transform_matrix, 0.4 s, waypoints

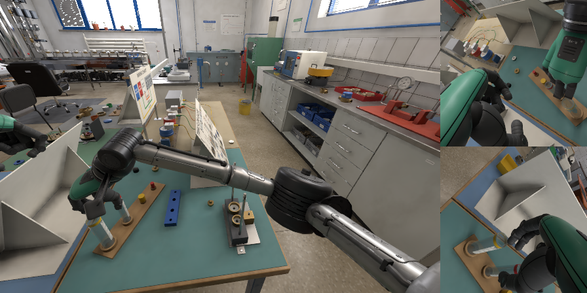R 426 232 184, 23 2 -97, 4 100 3, 43, tips 15 18 124, 24 76 125, 6 75 125, -10 40 66, -22 39 60. L 438 351 322, 1 -1 -100, -82 57 -1, 20, tips 16 -22 107, 17 -71 108, 6 -43 74, -10 -40 66, -21 -39 59. Base. Head -8 29. Camera 120 -12 540, 83 -12 -54, -14 -99 1
right matrix: -0.972 0.039 0.231 0.426 0.044 0.999 0.016 0.232 -0.230 0.026 -0.973 0.184; gripper: 0.043; thumb: 0.015 0.018 0.124; index: 0.024 0.076 0.125; middle: 0.006 0.075 0.125; ring: -0.010 0.040 0.066; little: -0.022 0.039 0.060
left matrix: -0.567 -0.824 0.007 0.438 -0.824 0.567 -0.008 0.351 0.003 -0.010 -1.000 0.322; gripper: 0.020; thumb: 0.016 -0.022 0.107; index: 0.017 -0.071 0.108; middle: 0.006 -0.043 0.074; ring: -0.010 -0.040 0.066; little: -0.021 -0.039 0.059
base: 0.000 0.000 0.000
head: -0.141 0.508

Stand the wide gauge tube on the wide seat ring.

right matrix: -0.966 -0.036 0.255 0.421 -0.027 0.999 0.039 0.274 -0.256 0.030 -0.966 0.163; thumb: 0.015 0.017 0.124; little: -0.021 0.039 0.060
left matrix: -0.510 -0.860 0.008 0.440 -0.860 0.510 -0.003 0.399 -0.001 -0.008 -1.000 0.347; thumb: 0.016 -0.023 0.107; little: -0.022 -0.039 0.059
